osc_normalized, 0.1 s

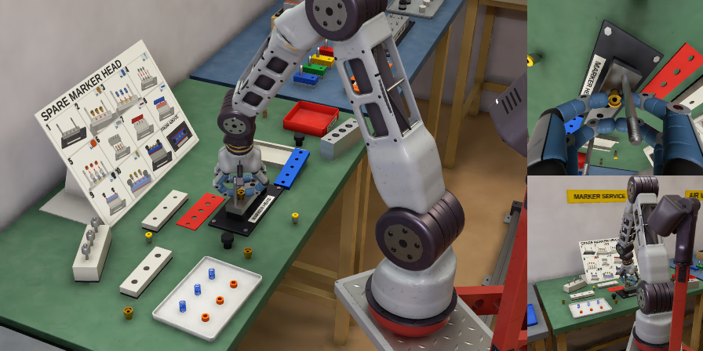R 468 -438 59, -11 -26 -96, 93 -36 -1, 13, tips 18 -14 130, 18 14 131, -18 7 128, -18 -7 128. Base. Camera 1003 909 1078, -33 -76 -56, -91 41 0

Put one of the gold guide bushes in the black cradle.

[0.001, 0.002, -0.003, 0.000, 0.000, 0.000, 1.00, 0.000, 0.000, 0.000, 0.000, 0.000, 0.000, 0.000, 0.000, 0.000, 0.000, 0.000, 0.000, 0.000, 0.000, 0.000]
